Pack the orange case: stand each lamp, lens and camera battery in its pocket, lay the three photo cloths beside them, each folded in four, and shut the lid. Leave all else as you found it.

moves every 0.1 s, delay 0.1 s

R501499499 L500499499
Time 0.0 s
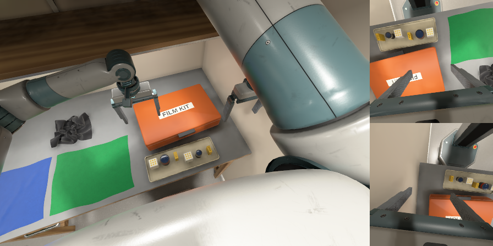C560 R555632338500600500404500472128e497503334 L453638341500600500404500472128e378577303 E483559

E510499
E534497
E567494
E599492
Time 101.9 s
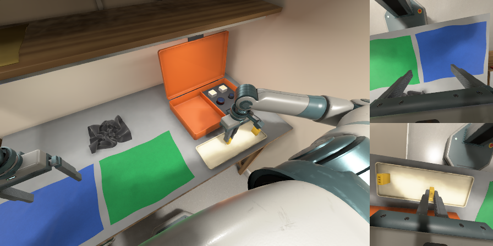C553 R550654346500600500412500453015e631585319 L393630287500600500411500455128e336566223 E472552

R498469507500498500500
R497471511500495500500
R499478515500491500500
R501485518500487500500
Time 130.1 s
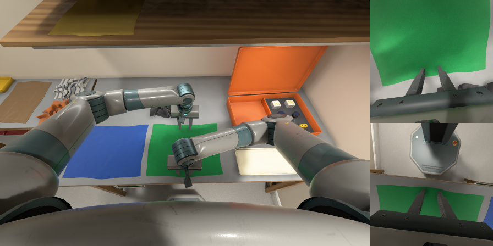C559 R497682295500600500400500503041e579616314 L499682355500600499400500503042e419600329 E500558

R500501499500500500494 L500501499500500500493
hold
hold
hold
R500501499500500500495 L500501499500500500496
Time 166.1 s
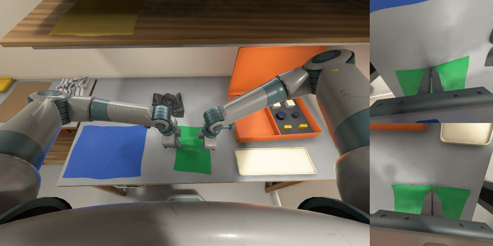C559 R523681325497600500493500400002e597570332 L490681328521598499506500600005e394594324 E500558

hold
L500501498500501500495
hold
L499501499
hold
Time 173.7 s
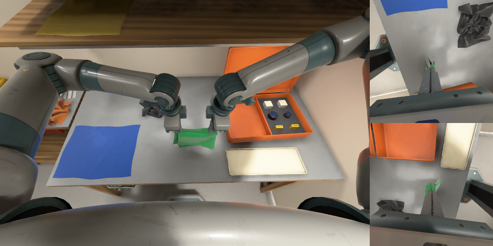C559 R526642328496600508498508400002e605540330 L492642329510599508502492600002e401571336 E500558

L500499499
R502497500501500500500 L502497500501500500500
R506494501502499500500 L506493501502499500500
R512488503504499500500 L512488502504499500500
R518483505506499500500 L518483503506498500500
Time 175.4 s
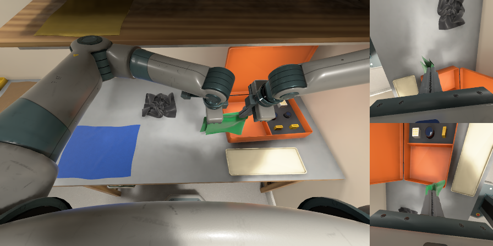C559 R559631341495595530503530405002e638533302 L526631340508595530497470595002e439564343 E500558

R539498515506499499500 L539498514505499500500
R538498516506499500500 L538498514506500500500
R538498516505499500500 L538499514506500500500
R538498515505499500500 L538499514506500500500
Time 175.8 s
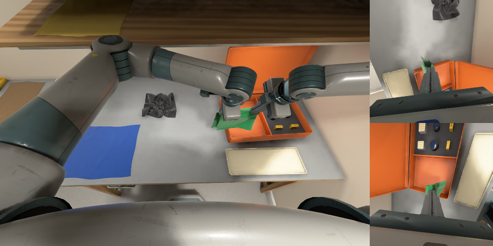C559 R573631346495593536504536407002e648538289 L539631345508593536496465593002e452564342 E500558

R539498515506499500500e518512464 L538498514506499500500
R538498515506499500500e517513465 L538498515506499499500
R535499517506500500500e514512470 L535499516506499499500
R530500519506500500500e509508481 L529501519506499500500e528496492
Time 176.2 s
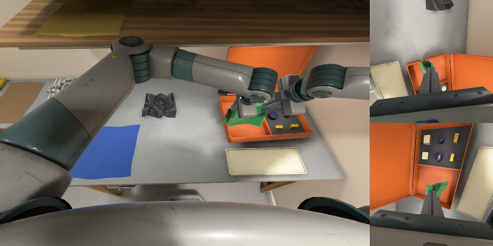C559 R587631352494591541505542409002e655541276 L553631350507591542496459591002e465563340 E500558

R521503524506500500500 L520503523506500500500
R512504528506500500500 L511504527506500500500
R504507530505500500500 L503506529505500500500
R499507531505500500500 L498508531505500500500
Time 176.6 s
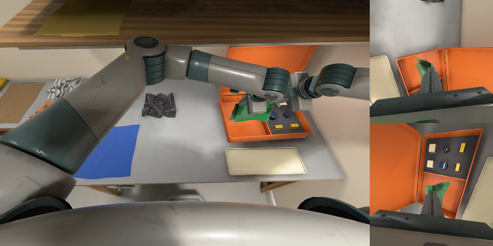C559 R595632360494588547505547412002e656544272 L562632358507588547495453588002e473562337 E500558

R497508531505500500500 L497508532505500500500
R496508531505500500500 L496509531505500500500
R497510529505500500500 L496510530505500500500
R497510528 L496511528
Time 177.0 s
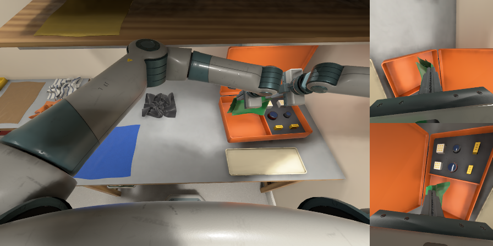C559 R595635371494586551505552415002e654545279 L562635369507585552495448585002e473564337 E500558

R497511527 L497511527
R497512526e487502524 L497511525
R497513524501500500500e487502524 L497512524
R497512523 L497513523
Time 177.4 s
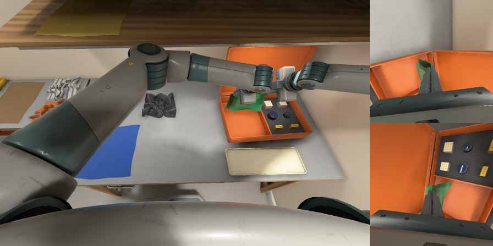C559 R595639381493584554505554416002e650547286 L561639379506584554495446584002e473566336 E500558

R497511522 L497512522
R498510519 L497511519
R498508515 L497508514
R498505509 L498505509
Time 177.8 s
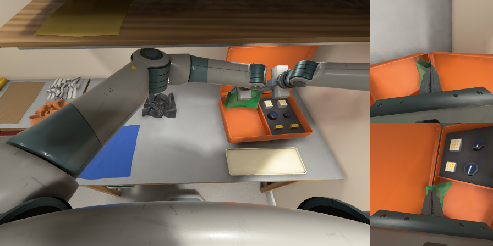C559 R594644389493584554505554416002e646548293 L561644387506584554495446584002e474569335 E500558

R498501505
L499499501
hold
hold
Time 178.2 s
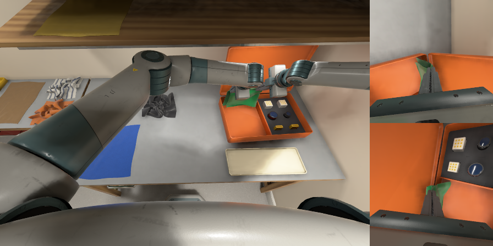C559 R594645392493584554505555416002e644548295 L561646389507584554495446584002e475570335 E500558

hold
hold
L498499499
R498498498
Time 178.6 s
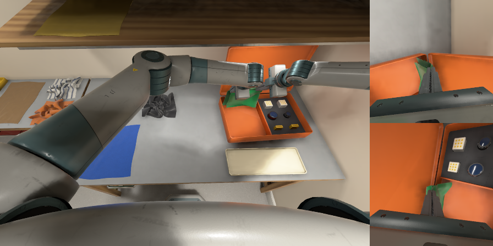C559 R594645392493584554505555416002e644548295 L561646390507584554495446584002e475570335 E500558

hold
R498498499
hold
hold
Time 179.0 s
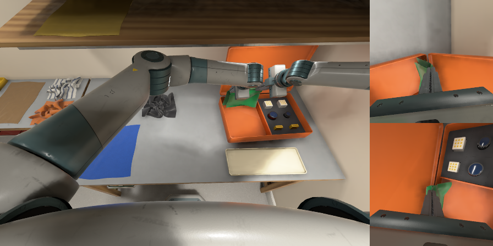C559 R594645392493584554505555416002e644548295 L560646390507584554495446584002e474570335 E500558

hold
hold
hold
hold
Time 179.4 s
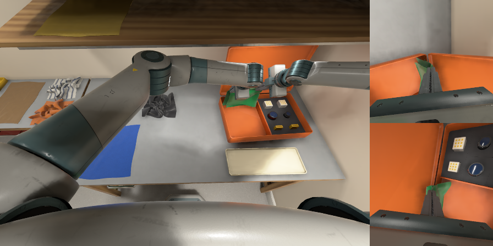C559 R594645392493584554505555416002e644548295 L560646390507584554495446584002e474570335 E500558

hold
hold
hold
hold
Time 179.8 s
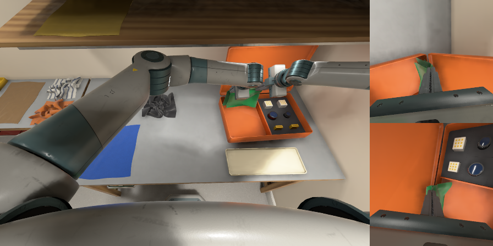C559 R594645392493584554505555416002e644548295 L560646390507584554495446584002e474570335 E500558

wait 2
R499500498 L498500497
R499502496499500500500 L499502496
R499506493 L499506493499500499500e502502499
R500509491498500500500 L499509491498500499500
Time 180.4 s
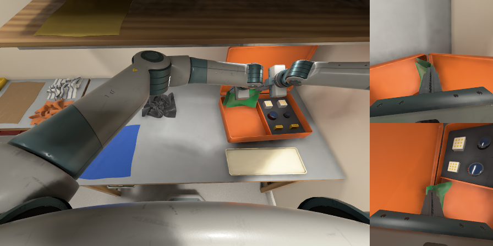C559 R594646391493584554505554416002e644549295 L560646389507584554495446584002e474570335 E500558

R500512489497500500500 L499512489497500499500
R500513487497500499500 L500513487497500500500
R500513485497500499500 L500513485497500500500
R500512482497500499500 L500511482497500500500
